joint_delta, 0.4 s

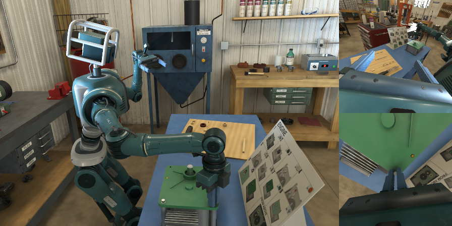R joints 76 80 -63 56 -99 99 -149, 380 -680 136, 1 0 -100, 83 55 1, 9. L joints 43 42 14 133 -75 85 -4, 346 173 391, 41 -88 -24, -91 -39 -12, 110. Torso joints 392. Base. Camera 142 -1270 682, 17 91 -37, 98 -20 -4

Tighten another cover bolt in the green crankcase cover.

R527502465502510494897491 L501500500500500500500500 B500500500
